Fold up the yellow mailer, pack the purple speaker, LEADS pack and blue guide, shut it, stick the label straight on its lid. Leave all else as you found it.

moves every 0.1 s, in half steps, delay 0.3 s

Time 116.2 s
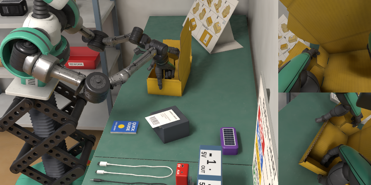C531 R505732642492597476533526591021t515528624i523563624m506564624r490542559l478541553e444689575 L512729682514599503405514471096t515536606i521371607m505370608r487369604l470376584e429713736

R503518500499500501500t502522493i499497499m499493498
Rt503523492i499496499r500500499
R504518501497502503500t503524492m500492498 Lt501500500
R504520501497502503500 Li499516508
R504520501497500503500t503526491i500495498m500491497l501501499e501496501 Lt500500499
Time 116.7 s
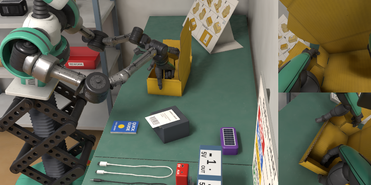C531 R505732642492597475533526591020t515528623i523562624m506564624r490542560l478540554e444689575 L512729682514599503405514471096t515536607i521371607m504370608r487369604l470376584e429713736

R503520500497500503500 Lt500500499
R503520500t504528489r500500499
R503520500497502503500
Rt504529489i499495499m499491497 Lm501500500
Rt504529488i499494498m499490496
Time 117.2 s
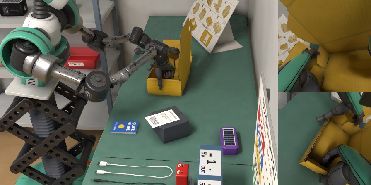C531 R505732642491596474533528590018t515529623i523561623m506563624r490542559l479541553e444687575 L512729682513599503405514471096t515537606i521371607m504370608r487369604l470376584e429713736

Li498516509
Rt504531487i499493498m499489496r499501499l500500499
hold
Rt504533486i499492498m499488496 Lt500499501m501501501
R503520503t505533485i499492497r500500499
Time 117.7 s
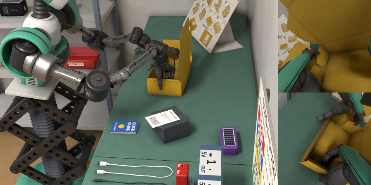C531 R505733641491596473533529590016t515531623i523560623m506563623r490542558l479541553e444687576 L512729682513599503405514471096t515537606i521370607m504369608r487369604l470376584e429713735

R503524503499500501500t505534484i499491497m500487495l500501499 Lm501502501
R504526504t505533485i499491496m500486494 Li499517510
R504528504497500503500
R504528504
R503528506
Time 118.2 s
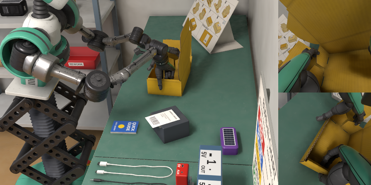C531 R505733641491596473533529590015t514531623i523559623m506562624r490542557l478541552e444687576 L512729682513599503405513471096t515536606i521370607m504369608r487369604l470376584e429713735

R503530506
R503532506 Lm501502501
hold
hold
hold
